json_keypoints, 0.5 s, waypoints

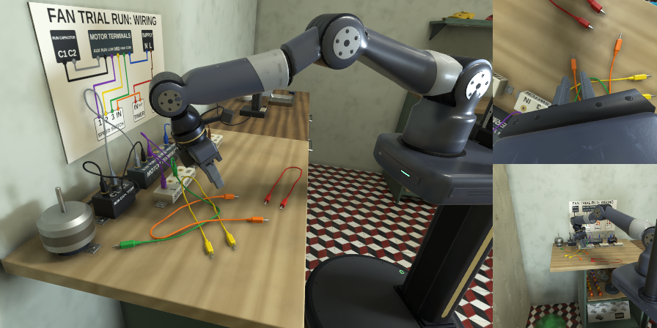R 641 83 63, -40 -16 -90, -43 90 3, 22. Base. Camera 649 650 388, -12 -89 -44, -99 10 6
{"arm": {"points": [688.7, 101.9, 171.6, 649.9, 63.7, 62.7, 632.1, 101.5, 63.7]}, "base": [0.0, 0.0, 0.000]}

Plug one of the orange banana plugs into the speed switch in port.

{"arm": {"points": [672.0, 100.6, 120.5, 623.1, 52.3, 19.9, 603.8, 89.4, 20.2]}, "base": [0.0, 0.1, 0.000]}
